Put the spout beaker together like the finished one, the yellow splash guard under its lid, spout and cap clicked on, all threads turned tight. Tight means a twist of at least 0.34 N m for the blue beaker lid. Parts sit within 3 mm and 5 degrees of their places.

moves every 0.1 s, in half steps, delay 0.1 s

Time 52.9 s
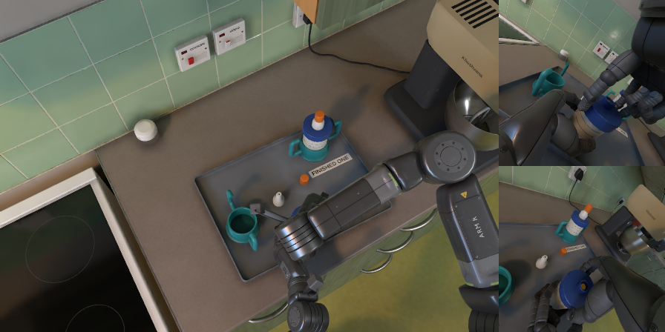C564 R527755340500600500550499587080t515500624i524597626m506595626r490542557l478542552e584689346 L525769339548531582586500450058t515492624i524419626m507418625r490457556l478458551e504787218

R501498498500426500500i500498500l501498506
R503496500499396502500t500501500r500500504l501497504e584498521
R504496498499388502500r500500502l501499503
R503496500500386500500r500500502l500500502
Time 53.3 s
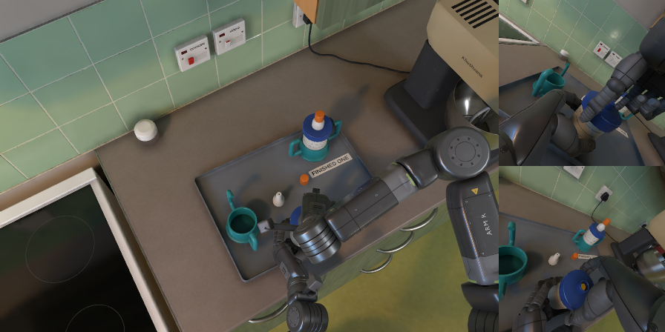C564 R527755340500600500509500600087t515495624i524597626m506597626r490541564l479539558e594689349 L525769339548531582586500450058t515492624i524419626m507418625r490457556l478458551e504787218

R502498501500386500500e618532515 Lt504459490
R500498500500390500500
R498498499502396501500
R498498499500402503500
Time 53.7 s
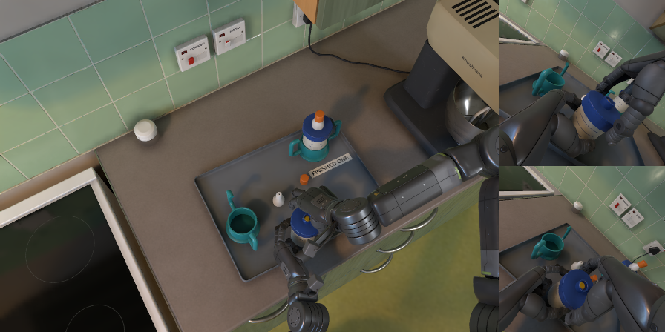C564 R528755340501600500433501574086t515496624i524597626m506597626r490541566l478539560e616695352 L525769339548531582586500450058t515492624i524419626m507418625r490457556l478458551e504787217

R499498502499410502500
R499498502499418502500e529516496
R497496500499418502500
R497496500500418500500
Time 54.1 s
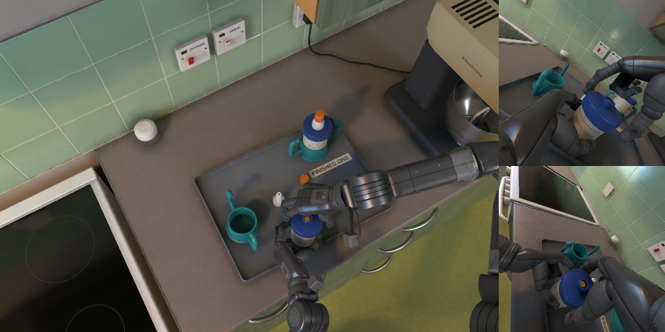C564 R527755341501600500401501517086t515496624i524597626m506597626r490541566l478539560e628701351 L525769339548531582586500450058t515492624i524419626m507418625r490457556l478458551e504787217

R497498500500418500500e481534510
R496500499500410500500e463550516
R497500497500400500500t500501500i500501500
R497498497500392500500t500505500i500496500m500495500
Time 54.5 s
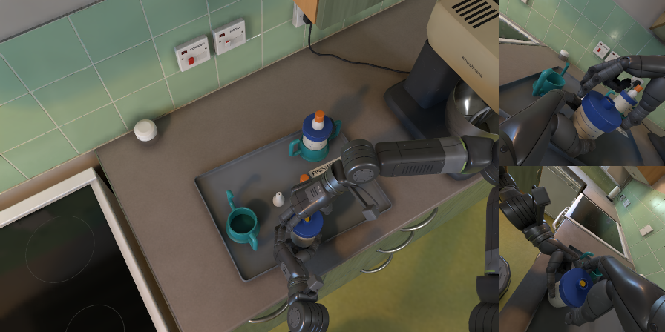C564 R527755341501600500414501449086t515496624i524597626m506597626r490541566l478539560e621709354 L525769339548531582586500450058t515492624i524419626m507418625r490457556l478458551e504788218

R495496496500386500500i500496500
R497498495499414502500t500505500
R499498494499458502500t500505500i500497500m500495500
Rt500505500i500501500m500495500
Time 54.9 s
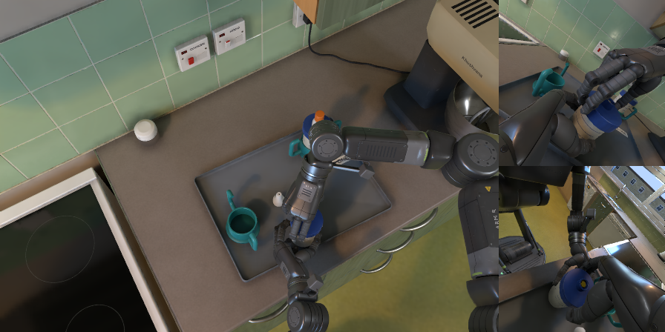C564 R526755341500600499464499407077t515502624i524594626m506593626r490541566l478539560e606712355 L525769339548531582586500450058t515492624i524419626m507418625r490457556l478458551e504788218

Rt500505500m501500500 Lt504459490
Rt499500500i500501500m501500500
Rt500512500i499494500m500493499r500500499l501500499
Rt501523498i499487500m500486498r500500497l501500497
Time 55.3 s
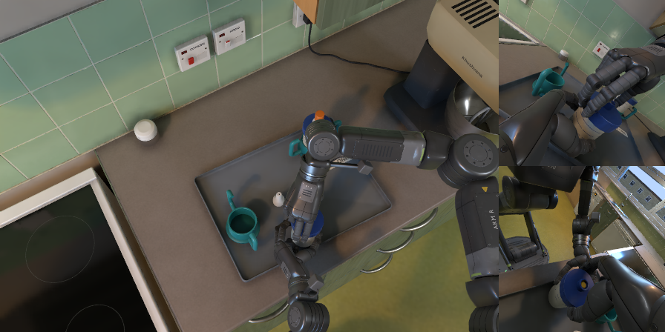C564 R526755341500600499466499406074t515505624i524595626m506592626r490541566l478539560e606712355 L525769339548531582586500450058t515492624i524419626m507418625r490457556l478458551e504788218

Rt502533496i499484501m500483498
Rr500500497l501500497
Rt502533495i499483500m500481498r500500497l501500498
Rl500500498
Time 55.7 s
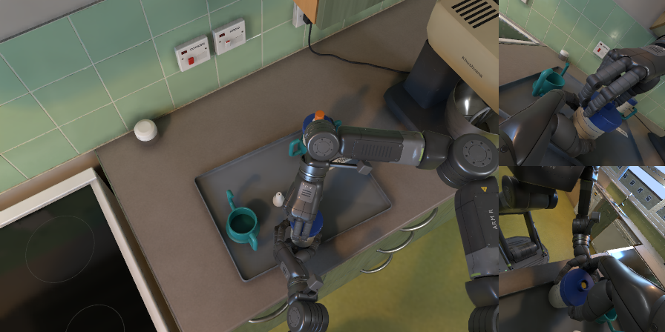C564 R526755341500600499466499406069t515507625i524592626m506591625r490540562l479539556e606712355 L525769339548531582586500450058t516492624i524419626m507418625r490457556l478458551e504788218

R501498498r500500497l500500498
hold
Rr500501497l500501498
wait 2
R501500498503542500500r500501498l500501498e543492499
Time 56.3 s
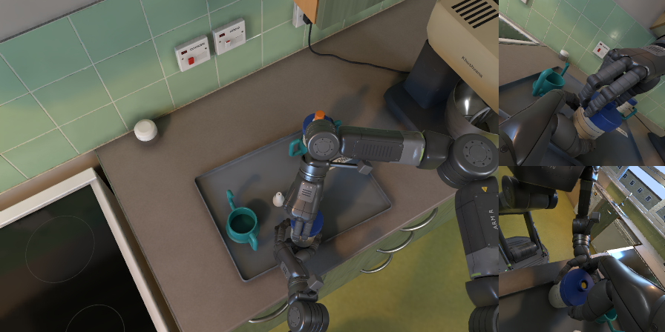C564 R526755341500600499466499406068t515507625i524591626m506590625r490541558l479540553e606712355 L525769339548531582586500450058t516492624i524419626m507418625r490457556l478458551e504788218

R504500498503586500500
R507500498500604500500
R507500498500604500500r499501499
R503498497500596500500e560486488
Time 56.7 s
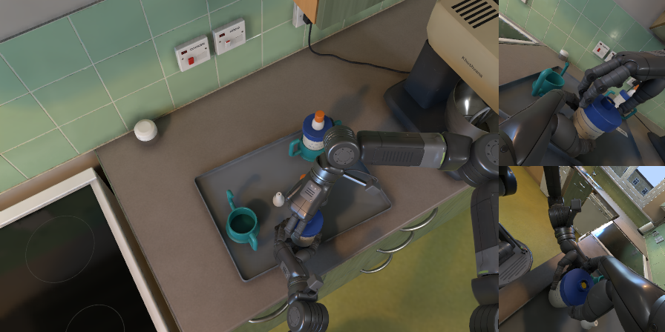C564 R527755341501600500420500440068t515508625i524591626m507591625r490542556l478541551e622710354 L526769339548531582586500449058t516492624i524419626m507418625r490457556l478458551e505787217

R500498497502590501500
R501498496502588501500
R501498496500586500500
R501500496500584500500
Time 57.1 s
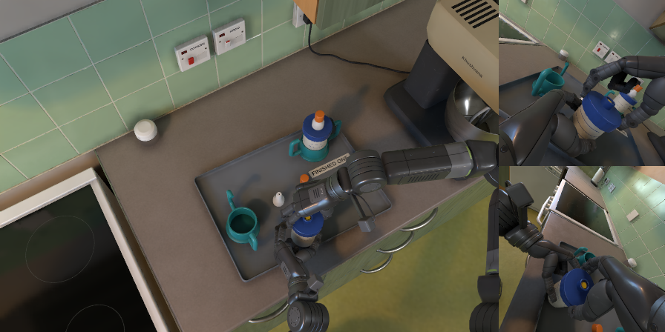C564 R527755341500600500400500501068t515508625i525591626m507591625r490542556l478541551e628707352 L525769339548531582586500449058t516492624i524419626m507418625r490457556l478458551e504787217

R499500494500592500500
R499500494500598500500
R498500496500604500500
R498498496500606500500
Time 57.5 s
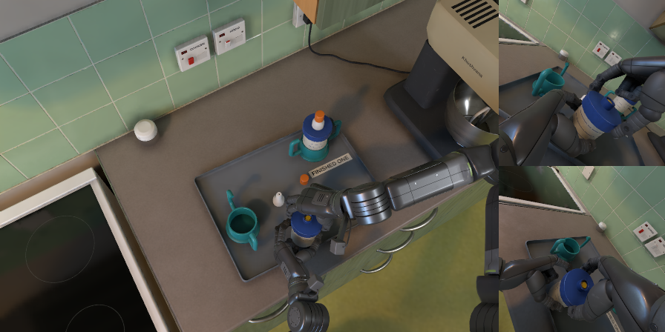C564 R528755340500600500417501556068t515508625i525591626m507591625r490542556l478541551e623705353 L525769339548531582586500449058t515492624i524419626m507418625r490457556l478458551e504787217

R497500495500606500500e392468495
R497500495501606498500
R497498495501606498500e396454478
R497500495501602498500e407432464
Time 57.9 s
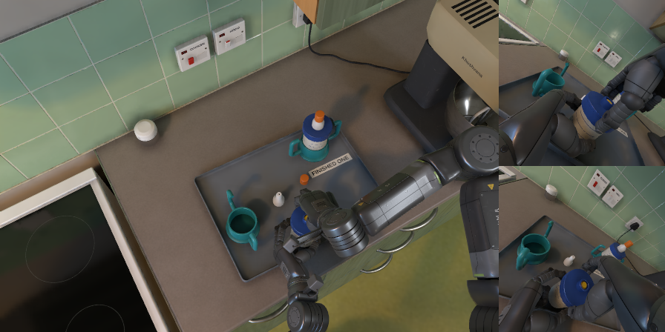C564 R527755339500600499488501599068t515507625i525591626m507590625r490542556l478541551e596697352 L525769339548531582586500450058t515492624i524419626m507418625r490457556l478458551e504787217

R498498496501592498500e424426457
R500498497500578500500t504533494r500501500e441440458
R500498497500560500500e458464470
R500498497500544500500e470476477
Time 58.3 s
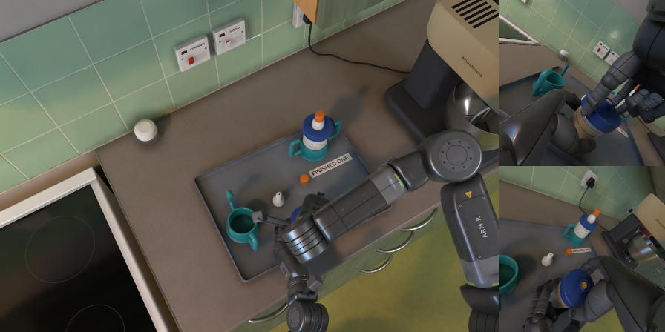C564 R527755339500600500549500587068t512507624i525590626m507590625r490543556l478541551e583684344 L525769339548531582586500449058t515492624i524419626m507418625r490457556l478458551e504787218

R500498497500532500500t508533495i497485500
R500498497500524500500e485488487
R500498497500516500500t513533495i496485500m498481497 Lt506459491m498521494
hold
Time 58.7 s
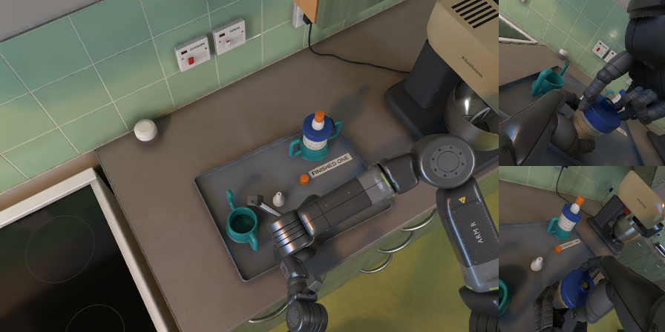C564 R527755339500600500565500576068t509507624i526590626m508590625r490543556l478541551e580682341 L525769339549531581586500448058t514492624i524419626m507418626r490457556l478458551e504787218

Rt515534495i495485500
hold
Rt516534494
hold
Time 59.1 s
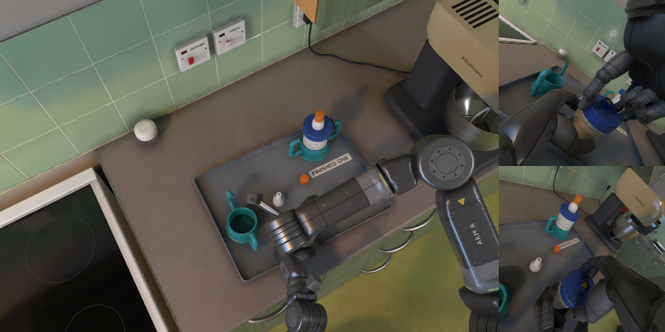C564 R527755339500600500566500575068t510507624i525590626m506590625r490543556l478541551e580682341 L525769339550531581585500448059t514492624i524419626m506418626r490457556l478458551e503787218

Rt516534494
hold
Lt505466494i498518497m500518495
Lt502487500i499507500m500507499
Rt515534494 Lt500501500i500499500m500499500
